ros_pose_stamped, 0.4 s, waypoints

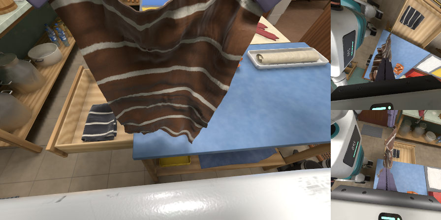R 312 -128 1201, 10 55 -83, 100 -4 9, 2. L 316 102 1209, 11 -38 -92, 84 53 -12, 1. Base. Head -5 56. Camera 141 -6 1249, 56 -5 -83, -9 -100 0
right_pose: {position: {x: 0.3124, y: -0.1277, z: 1.2014}, orientation: {x: -0.680, y: -0.673, z: -0.237, w: 0.168}}
right_gripper: {position: 0.0019}
left_pose: {position: {x: 0.3157, y: 0.1020, z: 1.2090}, orientation: {x: 0.461, y: 0.864, z: -0.145, w: 0.139}}
left_gripper: {position: 0.0012}
base: {forward: 0.0000, left: 0.0000, turn_left: 0.000}
head: {pan: -0.087, tilt: 0.977}

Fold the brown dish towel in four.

right_pose: {position: {x: 0.3123, y: -0.1291, z: 1.2080}, orientation: {x: -0.679, y: -0.680, z: -0.227, w: 0.161}}
right_gripper: {position: 0.0000}
left_pose: {position: {x: 0.3121, y: 0.1039, z: 1.2088}, orientation: {x: 0.476, y: 0.855, z: -0.150, w: 0.144}}
left_gripper: {position: 0.0000}
